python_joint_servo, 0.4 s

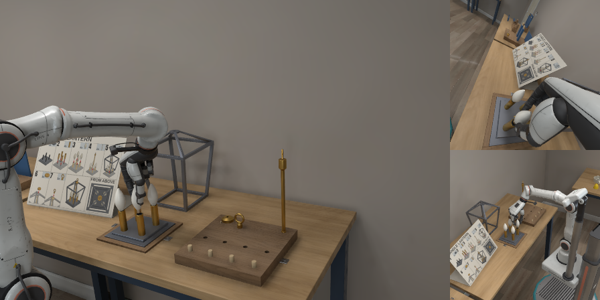R joints 0 -3 106 13 85 -111, 501 130 124, -1 -1 -100, 24 97 -1, 15, tips 22 40 176, 22 90 178, 10 64 89, -14 60 80, -31 59 72. Torso joints 377. Base. Camera -231 -965 680, 69 65 -31, 67 -74 -6
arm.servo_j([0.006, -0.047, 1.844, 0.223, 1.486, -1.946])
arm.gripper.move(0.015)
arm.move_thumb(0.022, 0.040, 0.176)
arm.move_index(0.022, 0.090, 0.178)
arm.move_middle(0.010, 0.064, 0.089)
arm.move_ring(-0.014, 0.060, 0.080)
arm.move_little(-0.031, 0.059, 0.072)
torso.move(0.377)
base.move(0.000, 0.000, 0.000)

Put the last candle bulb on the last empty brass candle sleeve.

arm.servo_j([0.007, -0.041, 1.858, 0.235, 1.466, -1.952])
arm.gripper.move(0.000)
arm.move_thumb(0.023, 0.051, 0.173)
arm.move_index(0.023, 0.080, 0.175)
arm.move_ring(-0.014, 0.060, 0.081)
